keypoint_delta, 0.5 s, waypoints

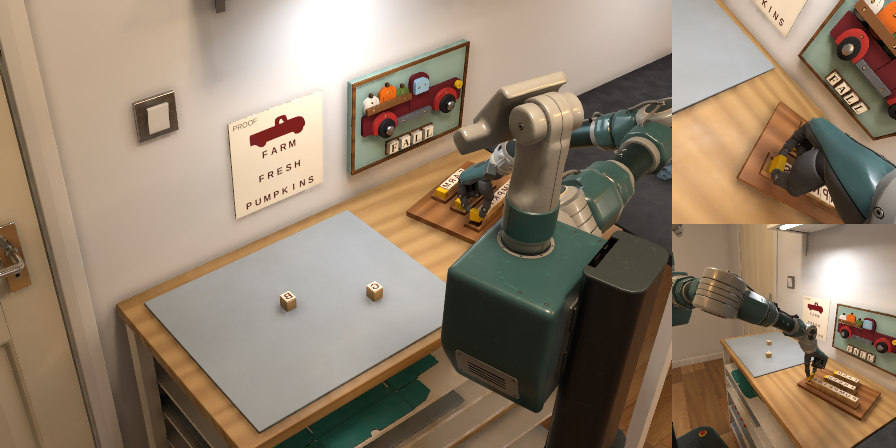R 316 1152 1594, 7 100 -6, -77 10 63, 11, tips 15 28 124, 15 64 125, 7 45 62, -10 42 56, -22 42 51. Base. Camera 1220, 0 60 80, 100 0 0

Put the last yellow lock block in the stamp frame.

R500508503490501502508500489t501515496i502486496m500500500r500500500l500500500 B500500500
